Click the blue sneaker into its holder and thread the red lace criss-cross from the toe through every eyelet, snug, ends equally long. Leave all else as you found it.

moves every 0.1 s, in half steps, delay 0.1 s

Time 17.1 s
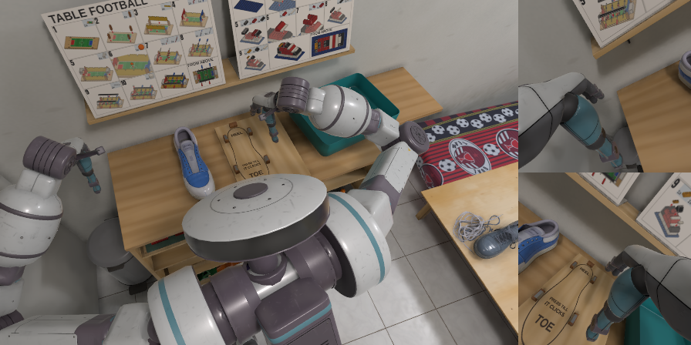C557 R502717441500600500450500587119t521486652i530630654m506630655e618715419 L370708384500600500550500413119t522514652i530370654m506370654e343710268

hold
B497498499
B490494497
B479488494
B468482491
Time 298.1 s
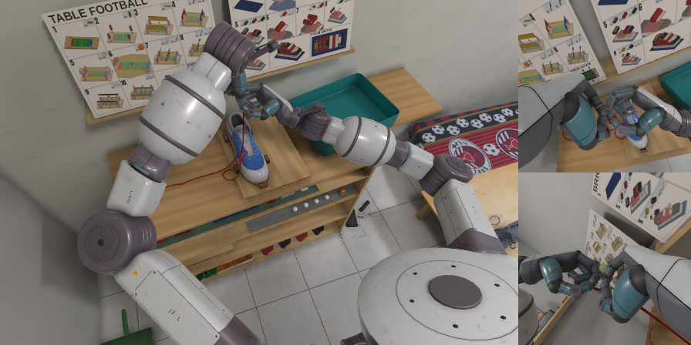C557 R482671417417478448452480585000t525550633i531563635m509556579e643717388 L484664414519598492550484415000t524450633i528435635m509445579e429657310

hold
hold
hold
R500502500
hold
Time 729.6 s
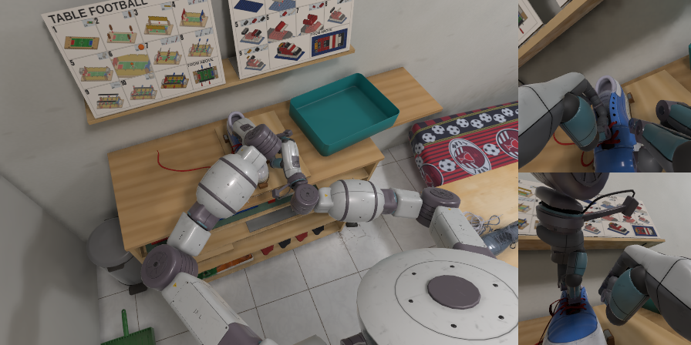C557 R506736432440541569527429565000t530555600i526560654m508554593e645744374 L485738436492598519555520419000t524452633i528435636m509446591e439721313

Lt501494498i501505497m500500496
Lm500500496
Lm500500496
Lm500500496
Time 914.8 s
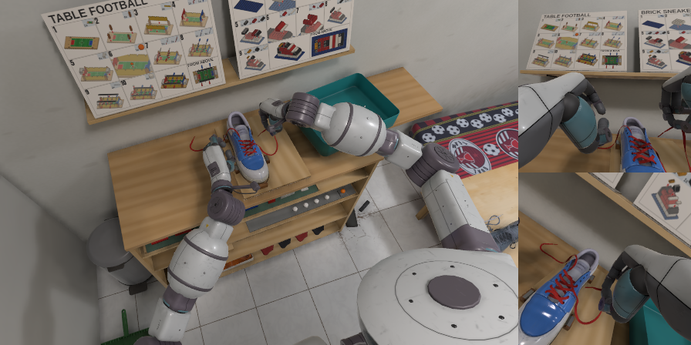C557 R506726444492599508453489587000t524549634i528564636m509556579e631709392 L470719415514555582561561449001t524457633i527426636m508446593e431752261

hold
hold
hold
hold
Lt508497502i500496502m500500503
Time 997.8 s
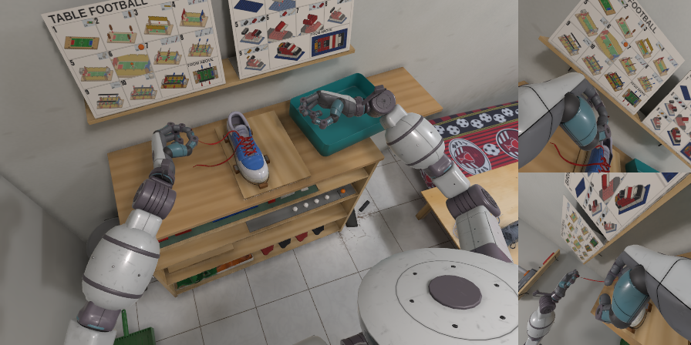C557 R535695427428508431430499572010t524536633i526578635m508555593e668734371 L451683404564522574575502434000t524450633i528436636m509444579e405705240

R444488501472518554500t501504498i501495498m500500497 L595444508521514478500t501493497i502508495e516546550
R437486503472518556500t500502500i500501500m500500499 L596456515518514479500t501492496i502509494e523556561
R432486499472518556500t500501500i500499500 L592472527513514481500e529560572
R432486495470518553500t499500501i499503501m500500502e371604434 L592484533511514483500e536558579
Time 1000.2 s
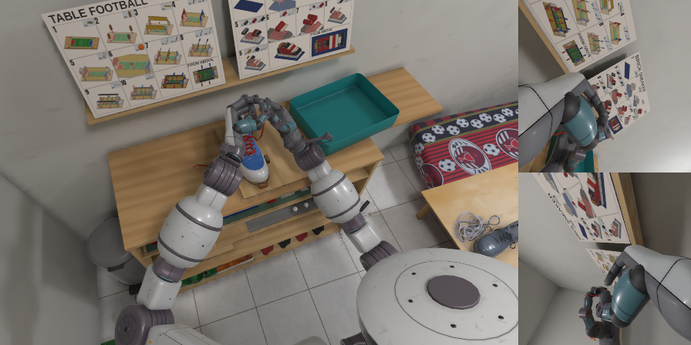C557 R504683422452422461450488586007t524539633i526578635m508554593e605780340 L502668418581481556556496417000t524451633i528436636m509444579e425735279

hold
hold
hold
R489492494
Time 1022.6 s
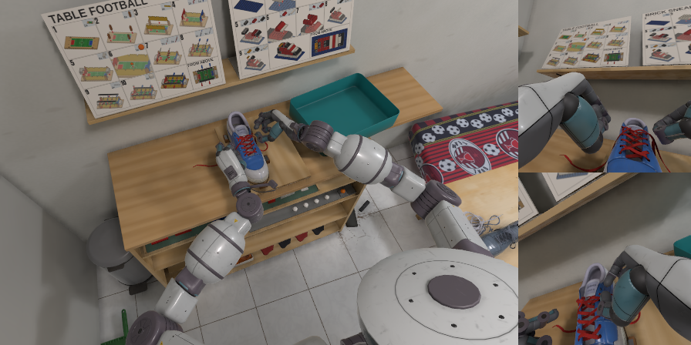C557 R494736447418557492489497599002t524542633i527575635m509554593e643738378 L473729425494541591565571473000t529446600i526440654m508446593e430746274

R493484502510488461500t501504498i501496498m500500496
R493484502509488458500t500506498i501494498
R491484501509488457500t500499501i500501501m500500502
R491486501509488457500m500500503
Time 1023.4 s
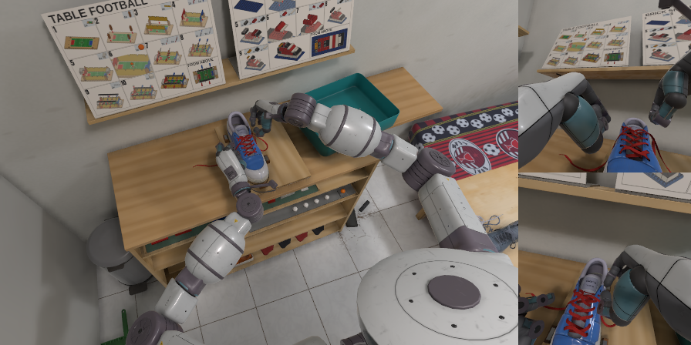C557 R493731447463593491469497595001t524543633i527574635m509554592e628712392 L473729425494541591565571473000t529446600i526440654m508446593e430746274

R491490501509490463500e450446514
R494492500506494479500
hold
hold
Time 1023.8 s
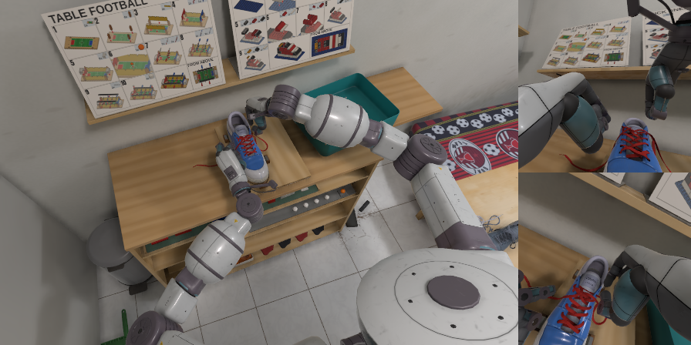C557 R492729447487599495462500593001t524543633i527574635m509554593e618702395 L473729425494541591565571473000t529446600i526440654m508446593e430746274

R502500501500500500500
R494502498500500494500
R479504493504502476500
R466506488510506461500
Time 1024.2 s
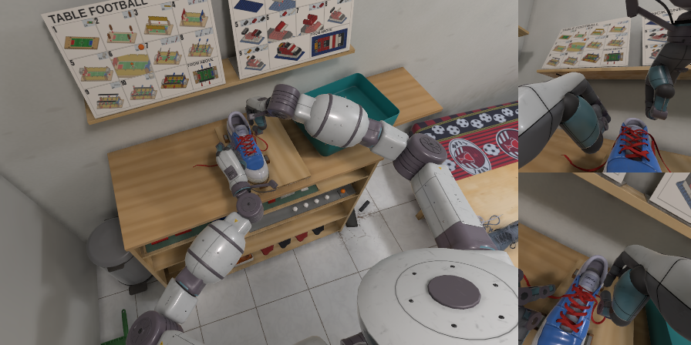C557 R493729447489599495462500593001t524543633i527574635m509554593e618701395 L473729425494541591565571473000t529446600i526440654m508446593e430746274

R460506486511506457500
R468510489509506463500
R479516493
R489522496501502492500
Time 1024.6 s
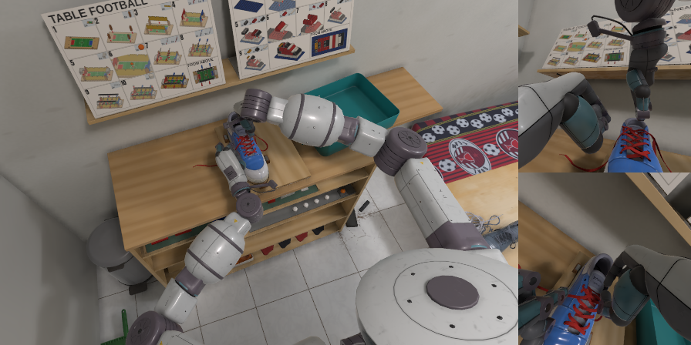C557 R487731445515599501466505594001t524543633i527574635m509554593e599693395 L473729425494541591565571473000t529446600i526440654m508446593e430746274

R494524500e491504497
R494520500e499504497
Re503504499
hold
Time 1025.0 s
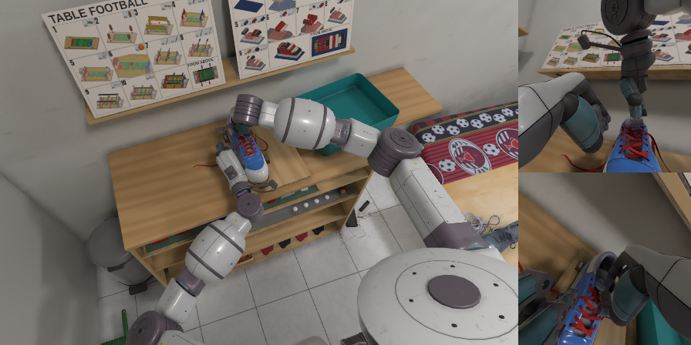C557 R485735445519598501467506594001t524543633i527574635m509554593e596694394 L473729425494541591565571473000t529446600i526440654m508446593e430746274

R500500500
hold
R500504500
R498508499
R497514501
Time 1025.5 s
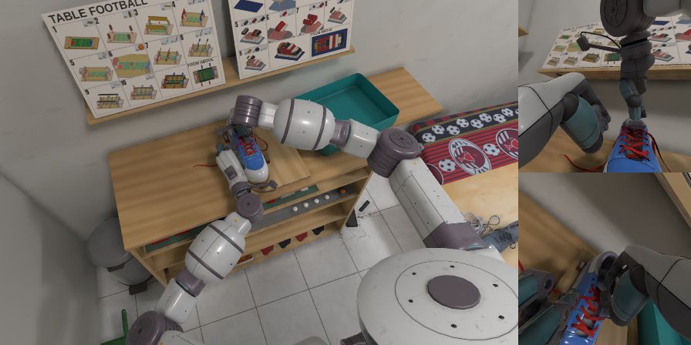C557 R485736445519598501467506594001t524543633i527574635m509554593e595694394 L473729425494541591565571473000t529446600i526440654m508446593e430746274

R497514501
R499512502
R500508500
R500508500
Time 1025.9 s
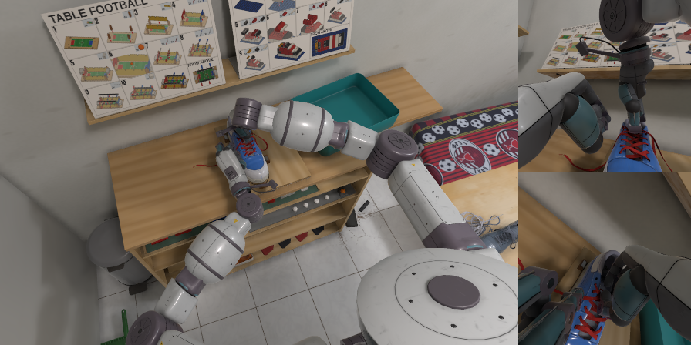C557 R485739445519598501467506594001t524543633i527574635m509554593e595696393 L473729425494541591565571473000t529446600i526440654m508446593e430746274

hold
hold
Rt500503500i500498500
Rt500505500i500495500
Rt500505500
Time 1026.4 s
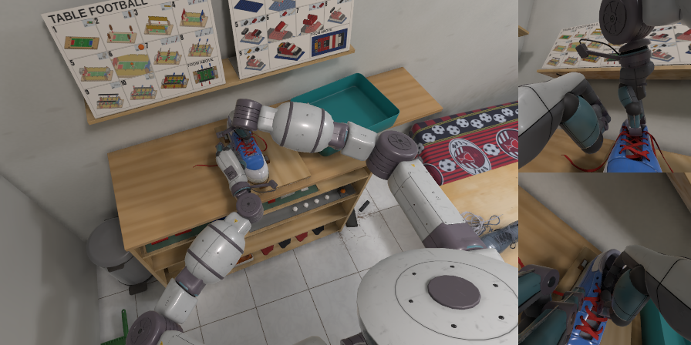C557 R485740445519598501467506594000t524543633i527574635m509554593e595696393 L473729425494541591565571473000t529446600i526440654m508446593e430746274

Rt500504500i501495500
Rt500503500i501495500
Rt500503500
Rt500504500i500495500
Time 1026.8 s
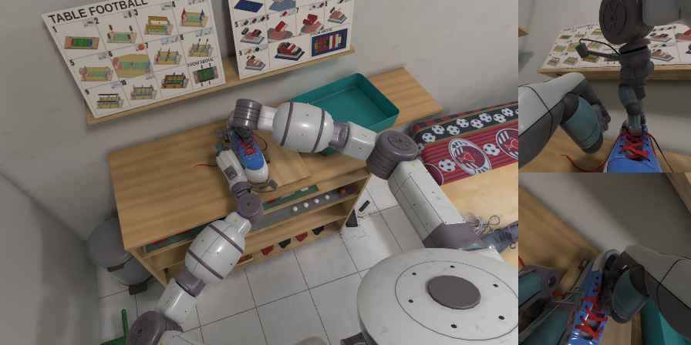C557 R485740445519598501467506594000t524548633i528568635m509554593e595696393 L473729425494541591565571473000t529446600i526440654m508446593e430746274

Ri500495499
Rt500501500
Rt501503498i501497498
Rt501505497i501495497m500500497
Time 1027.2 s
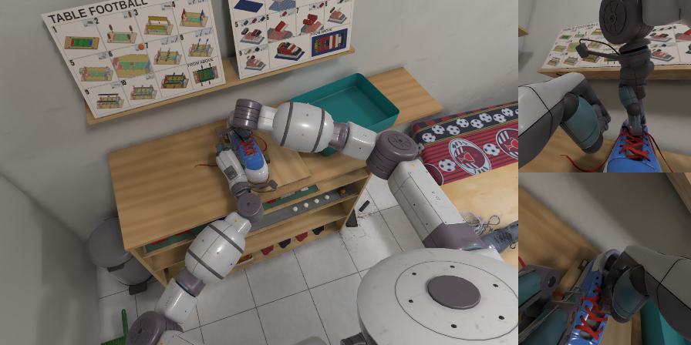C557 R485740445519598501467506594000t524549634i528565636m509554593e595696393 L473729425494541591565571473000t529446600i526440654m508446593e430746274

Rt501506496i501495496m500499496
Rt501506497
Ri501495497m500500496
Rm500500496
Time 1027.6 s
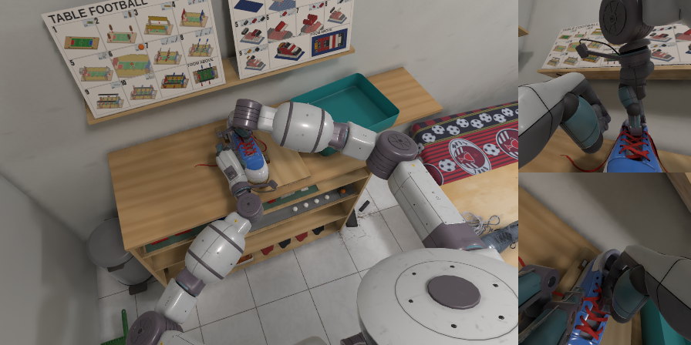C557 R485740445519598501467506594000t524549633i528565636m509553589e595696393 L473729425494541591565571473000t529446600i526440654m508446593e430746274

Rm500500496
Rm500500496
Rm500500496
Rm500500496
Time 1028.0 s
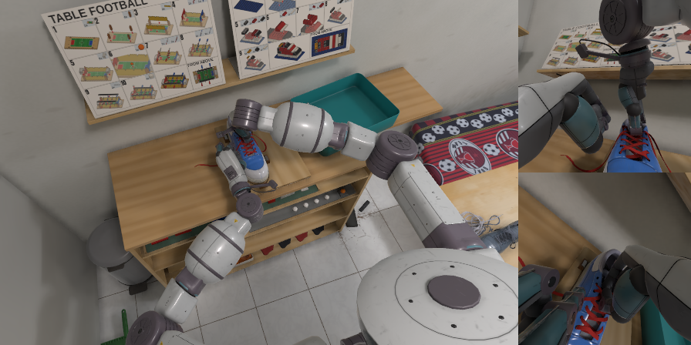C557 R485740445519598501467506594000t524549634i528565636m509554584e595696393 L473729425494541591565571473000t529446600i526440654m508446593e430746274

R498496499t502509496i502492496m500501497
R498490499i502491495m500501498
R496484499t501509495m500502498
R496482499t501509495
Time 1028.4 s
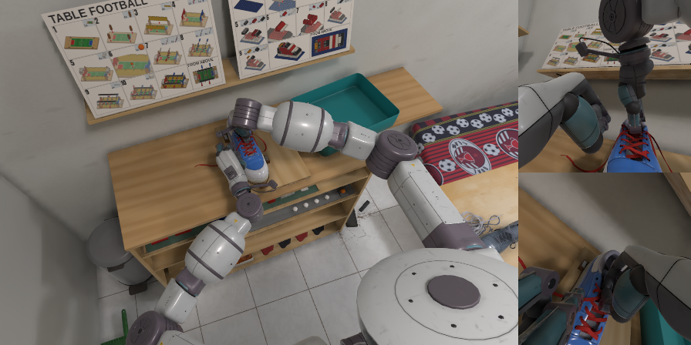C557 R484738445519598501467506594000t524549634i529565636m509555580e595696393 L473729425494541591565571473000t529446600i526440654m508446593e430746274

R496482499
R496484499
R496488499
R498494499
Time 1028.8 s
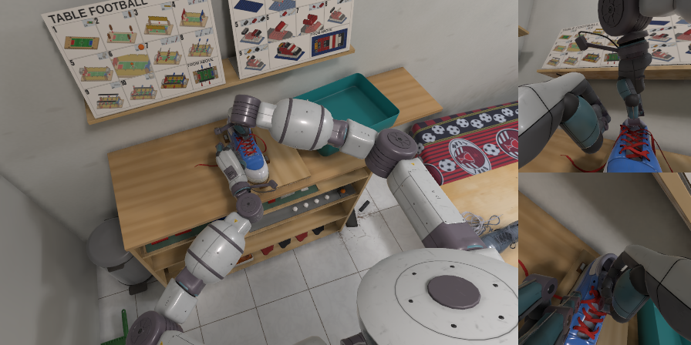C557 R483735444519598501467506594000t524549634i529565636m509556579e594694393 L473729425494541591565571473000t529446600i526440654m508446593e430746274

hold
hold
hold
R499492497497500520500e532510505
R496484494492500540500e561528507
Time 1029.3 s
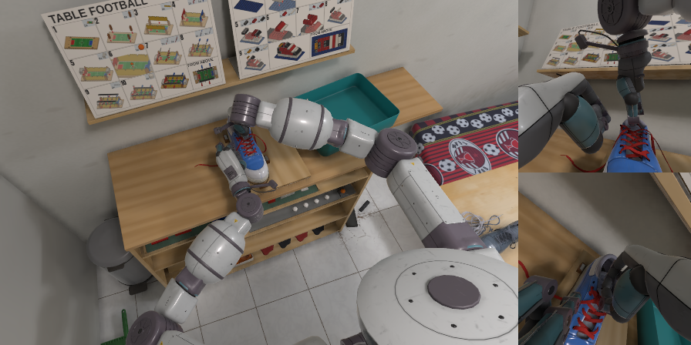C557 R483734444518598501467505594000t524549634i529565636m509556579e594694393 L473729425494541591565571473000t529446600i526440654m508446593e430746274

R500478494489500549500e573542505
R499480491486500550500e572550500
R501476492486500550500e573552497
R505474493484500552500e570554493
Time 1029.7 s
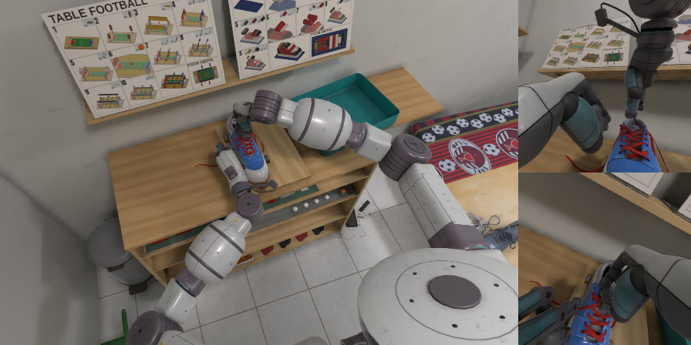C557 R481730442484598493466501594000t524549634i529565636m509556579e607701394 L473729425494541591565571473000t529446600i526440654m508446593e430746274

R510466497482498551500
R513462498479496552500
R513460498479496554500
R514462497479496554500
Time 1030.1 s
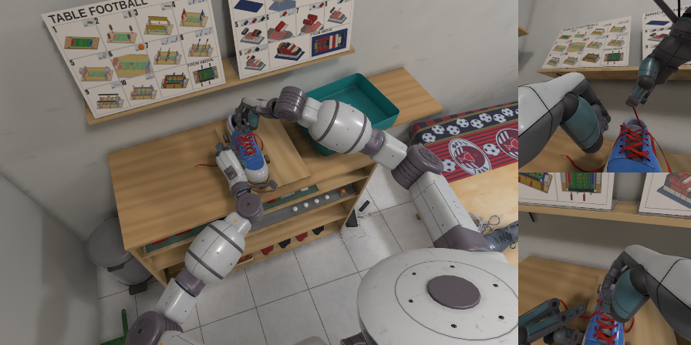C557 R481722441450585481464500593000t524549634i529565636m509556579e620712392 L473729425494541591565571473000t529446600i526440654m508446593e430746274

R514462497481494553500e551558476
R515460495485494554500e548558473
R517458493489494555500
R518458492492494557500
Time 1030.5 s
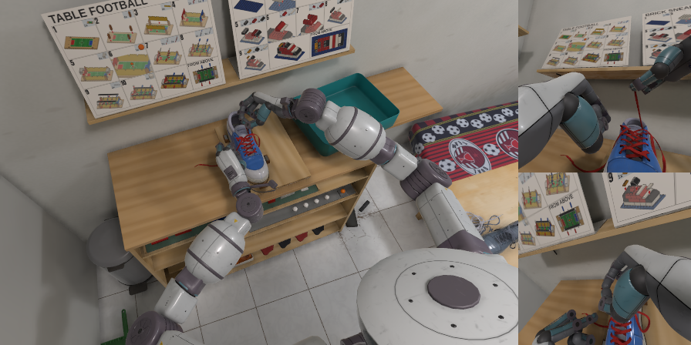C557 R483712439424558470461497592000t524549634i529565636m509556579e631724387 L473729425494541591565571473000t529446600i526440654m508446593e430746274

R519456490494492557500
R517454489494492557500
R516454491495494556500
R512452490494494553500
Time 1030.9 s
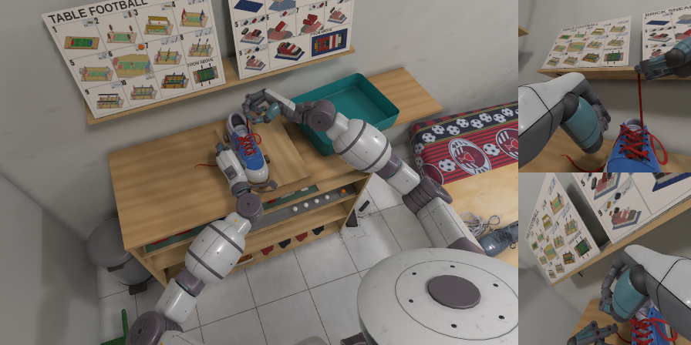C557 R486701437410523464460485590000t524549634i529565636m509556579e636738380 L473729425494541591565571473000t529446600i526440654m508446593e430746274

R508446488493496542500
R505442487492496529500e479524488
R501436485493496521500e482506498
R500436483491496518500e480502501
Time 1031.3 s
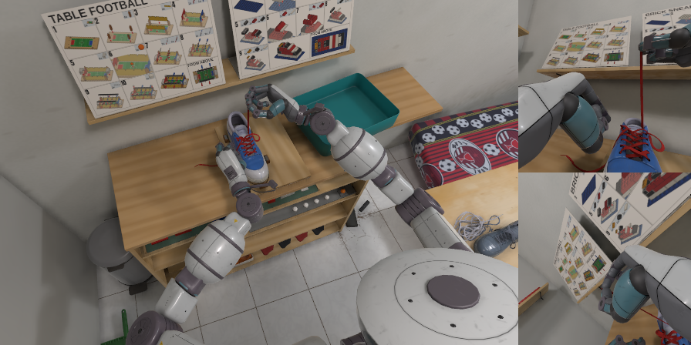C557 R487689434408498461462479590000t524549634i529565636m509556579e632747375 L473729425494541591565571473000t529446600i526440654m508446593e430746274

R498438482492496516500e480500501
R500448487495496513500e484498503
R501458492497498509500
R501468492
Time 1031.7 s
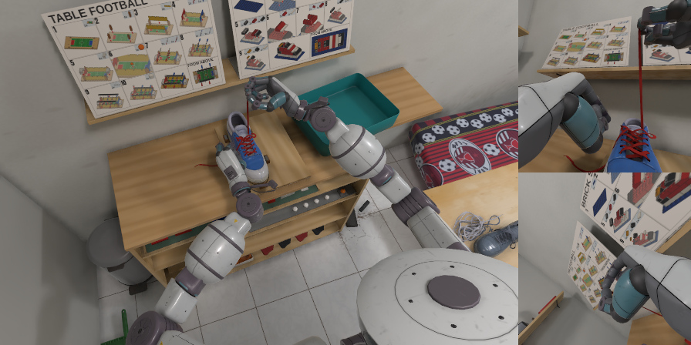C557 R487676431410487459462479590000t524549634i529565636m509556579e629747375 L473729425494541591565571473000t529446600i526440654m508446593e430746274

R499474491
R498474493499498502500
R499476496
R499476496
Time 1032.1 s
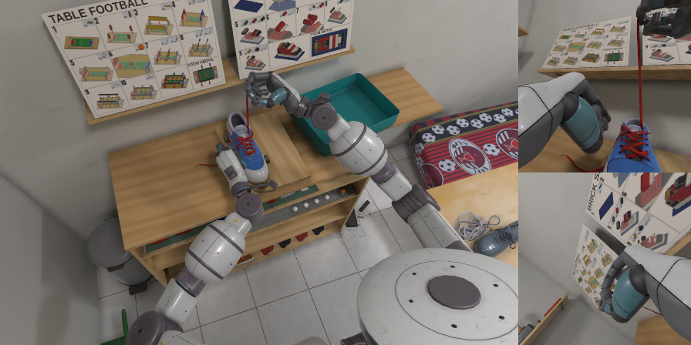C557 R487670430410484458462479590000t524549634i529565636m509556579e629744377 L473729425494541591565571473000t529446600i526440654m508446593e430746274

R501484496
hold
hold
hold
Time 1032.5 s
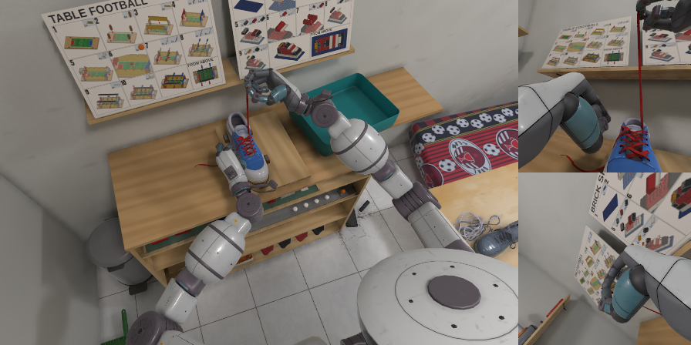C557 R487667429410485458462479590000t524549634i529565636m509556579e629743378 L473729425494541591565571473000t529446600i526440654m508446593e430746274

hold
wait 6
R501496498
R499490497
R499488497
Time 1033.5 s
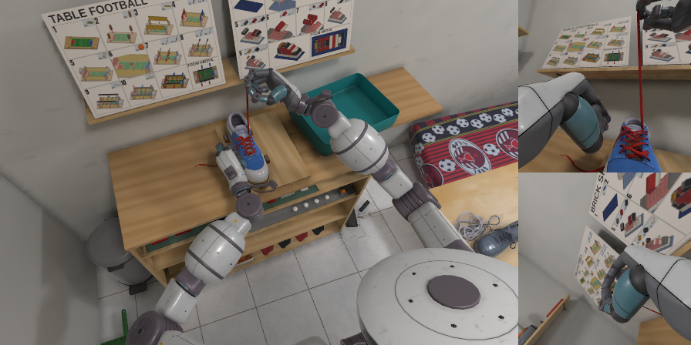C557 R487667429410484458462479590000t524549634i529565636m509556579e629743378 L473729425494541591565571473000t529446600i526440654m508446593e430746274

R499490497
R501494498
hold
hold
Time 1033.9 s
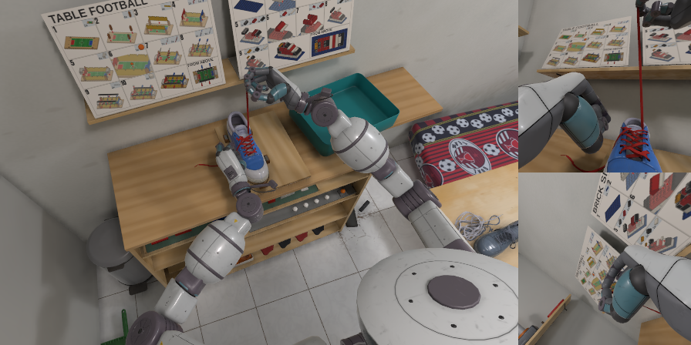C557 R487665429410484458462479590000t524549634i529565636m509556579e629741379 L473729425494541591565571473000t529446600i526440654m508446593e430746274

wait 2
R501494498
R501490498
R501488498
R499490497
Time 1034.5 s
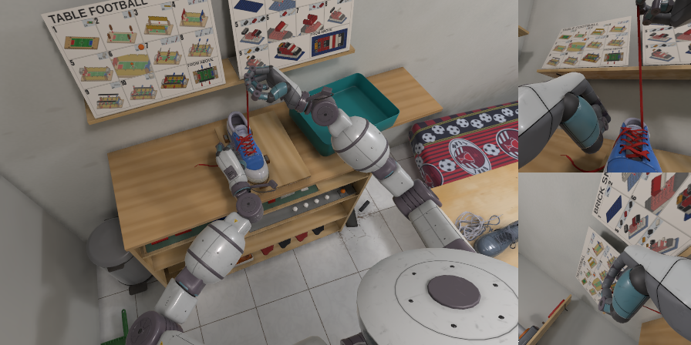C557 R487664428410484458462479590000t524549634i529565636m509556579e629741379 L473729425494541591565571473000t529446600i526440654m508446593e430746274

hold
hold
hold
R501496498
R501492498
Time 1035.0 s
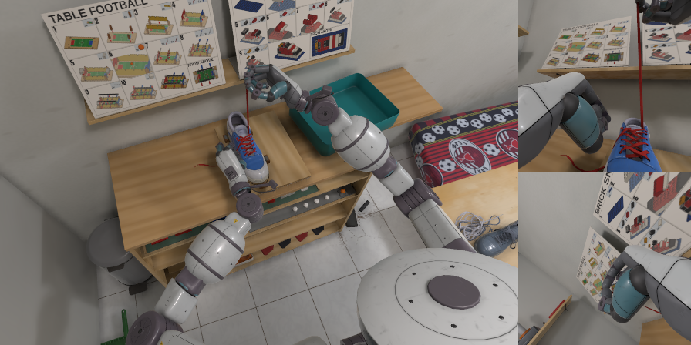C557 R487663428410484458462479590000t524549634i529565636m509556579e629740379 L473729425494541591565571473000t529446600i526440654m508446593e430746274

R501492498
hold
hold
hold
L478476479491514490500
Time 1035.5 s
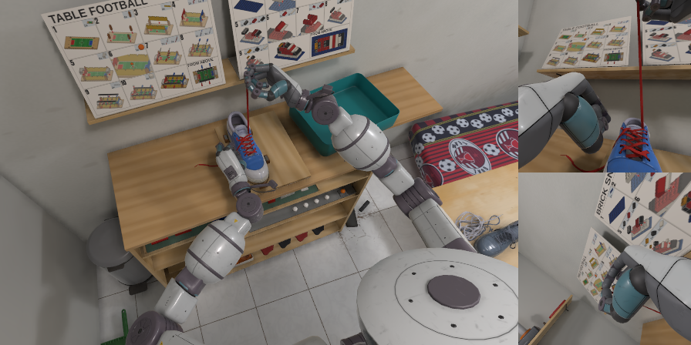C557 R487662428410484458462479590000t524549634i529565636m509556579e629739380 L473729425494541591565571473000t529446600i526440654m508446593e430746274

L457452461480526480500
L444436448475532474500e409388421
L447440447475534474500e415376416
L448440449475536474500e425370414
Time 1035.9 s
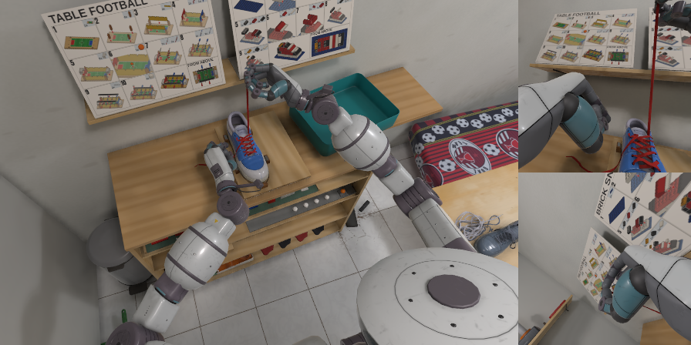C557 R487662428410484458462479590000t524549634i529565636m509556579e629739380 L467722418512550586567560456000t529446600i526440654m508446593e419733264

L450442455477534475500e441378421
L468460470485522482500e466418452
L486482486
hold
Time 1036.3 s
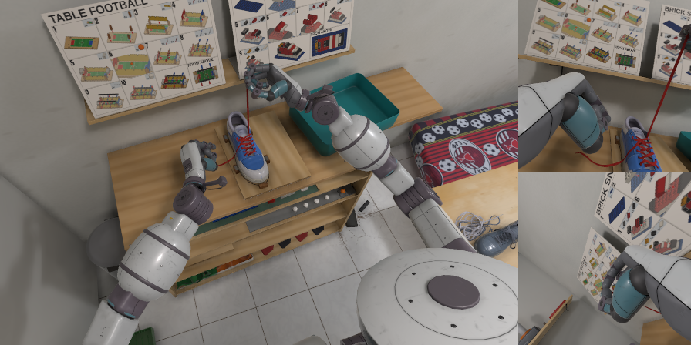C557 R487662428410484458462479590000t524549634i529565636m509556579e629740380 L459712409537557573564542435000t529446600i526440654m508446593e407711250

hold
hold
hold
Lt500499509i498490503
Lt498508533i497470505
